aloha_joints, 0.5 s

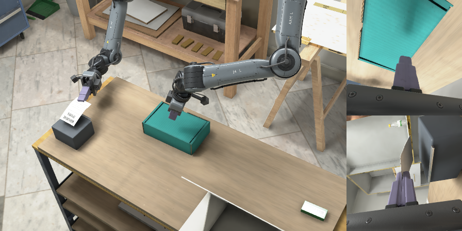R joints 20 37 -76 45 54 30 -14, 548 -346 145, 91 41 -2, -1 -1 -100, 0. L joints 41 24 -67 88 -66 -34 59, 427 20 157, 7 -31 -95, 95 32 -3, 0. Torso joints 714. Base. Camera 1332 778 1380, -53 -45 -72, -59 80 -6
[0.720, 0.416, -1.173, 1.536, -1.151, -0.593, 1.036, 0.00, 0.348, 0.654, -1.331, 0.789, 0.942, 0.519, -0.239, 0.00, 0.714, 0.000, 0.000, 0.000]

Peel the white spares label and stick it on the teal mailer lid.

[0.719, 0.413, -1.181, 1.522, -1.137, -0.589, 1.024, 0.00, 0.343, 0.627, -1.312, 0.743, 0.944, 0.547, -0.231, 0.00, 0.731, 0.000, 0.000, 0.000]
